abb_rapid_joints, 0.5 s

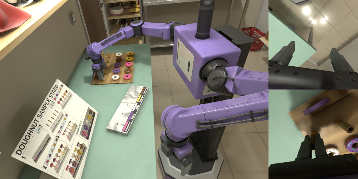R joints 86 50 88 79 -60 -102 -89, 585 -312 49, 0 0 -100, -51 -86 0, 15. L joints 31 125 146 127 89 90 -172, 334 440 171, 0 0 -100, -34 94 0, 94. Torso joints 772. Base. Camera 472 741 780, -7 -76 -65, -98 18 -10
T_ROB_R: MoveAbsJ [85.8,49.6,88.0,78.5,-59.9,-101.9,-88.9], vmax, fine, tool0;
T_ROB_R: g_MoveTo 15.0;
T_ROB_L: MoveAbsJ [31.5,125.3,146.5,126.7,89.5,89.8,-172.5], vmax, fine, tool0;
T_ROB_L: g_MoveTo 94.0;
Set_torso [772.2];
Set_base [0.0,0.0,0.0];

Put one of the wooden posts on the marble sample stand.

T_ROB_R: MoveAbsJ [89.9,44.1,89.6,84.0,-55.4,-108.5,-94.8], vmax, fine, tool0;
T_ROB_R: g_MoveTo 9.0;
T_ROB_L: MoveAbsJ [31.3,125.2,146.6,126.6,89.4,89.8,-172.5], vmax, fine, tool0;
